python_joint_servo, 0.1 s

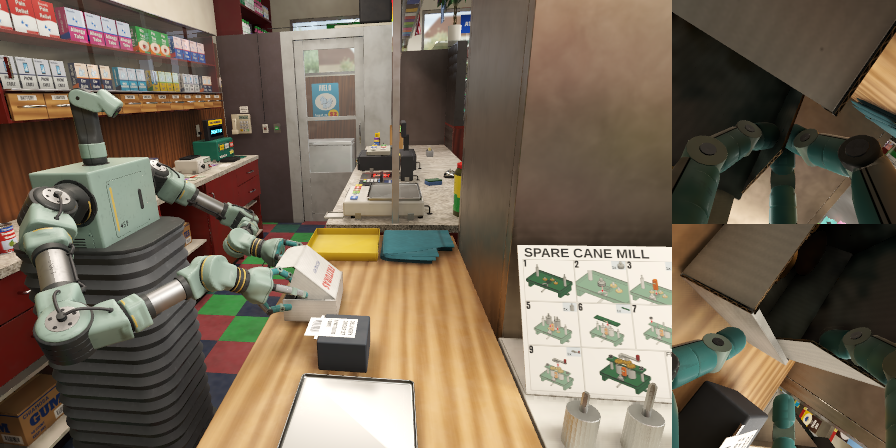R joints 50 46 -58 108 62 -47 40, 604 -125 97, 65 57 -50, 49 19 85, 59, tips 0 -39 147, 31 19 146, -33 19 147. L joints 49 31 -76 116 5 -91 82, 601 91 102, 98 -8 -20, -15 43 -89, 0, tips 0 7 145, 9 -7 147, -5 -4 146. Torso joints 401. Base. Camera 849 -1036 582, -13 94 -30, 99 13 -4
right.servo_j([0.874, 0.803, -1.007, 1.894, 1.080, -0.825, 0.703])
right.gripper.move(0.059)
right.move_thumb(0.000, -0.039, 0.147)
right.move_index(0.031, 0.019, 0.146)
right.move_middle(-0.033, 0.019, 0.147)
left.servo_j([0.848, 0.537, -1.328, 2.032, 0.095, -1.589, 1.430])
left.gripper.move(0.000)
left.move_thumb(0.000, 0.007, 0.145)
left.move_index(0.009, -0.007, 0.147)
left.move_middle(-0.005, -0.004, 0.146)
torso.move(0.401)
base.move(0.000, 0.000, 0.000)

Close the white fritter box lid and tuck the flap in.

right.servo_j([0.868, 0.803, -1.004, 1.893, 1.071, -0.818, 0.701])
right.gripper.move(0.063)
right.move_thumb(0.000, -0.041, 0.147)
right.move_index(0.033, 0.020, 0.146)
right.move_middle(-0.035, 0.021, 0.147)
left.servo_j([0.848, 0.538, -1.327, 2.033, 0.095, -1.591, 1.431])
left.gripper.move(0.001)
left.move_thumb(0.000, -0.004, 0.139)
left.move_index(-0.009, 0.005, 0.135)
left.move_middle(0.010, 0.006, 0.135)
